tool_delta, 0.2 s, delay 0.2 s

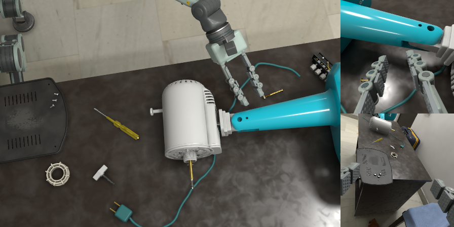R -849 1013 459, 91 31 -26, -20 -21 -96, 116. L 154 1240 472, 45 54 -71, -84 -1 -54, 34. Camera 1976, -4 95 32, 100 4 0

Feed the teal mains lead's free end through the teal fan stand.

R500500500 L491486485512501493500
